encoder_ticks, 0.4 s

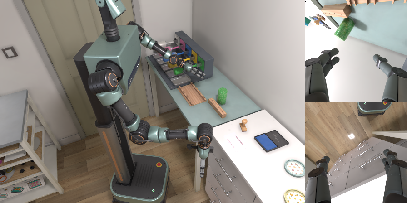R joints 17 1 86 1 -103 -90, 508 -246 931, 0 0 -100, 0 100 0, 126, tips 0 -75 146, 12 74 147, -12 74 147. L joints -37 59 103 78 5 -84, 469 441 998, 89 -16 -43, -6 88 -46, 83, tips 0 51 145, 12 -50 146, -12 -49 147. Torso joints 873. Base. Camera 497 -931 1976, -22 71 -66, 97 21 -10
2241,2064,3026,2063,877,1023,126,0,-75,146,12,74,147,-12,74,147,1629,2718,3216,2932,2100,1094,83,0,51,145,12,-50,146,-12,-49,147,873,0,0,2048

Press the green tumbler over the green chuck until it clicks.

2242,2064,3028,2064,874,1023,126,0,-75,146,12,74,147,-12,74,147,1724,2699,3211,2667,1919,1431,84,0,51,145,12,-50,146,-12,-50,147,871,0,0,2048
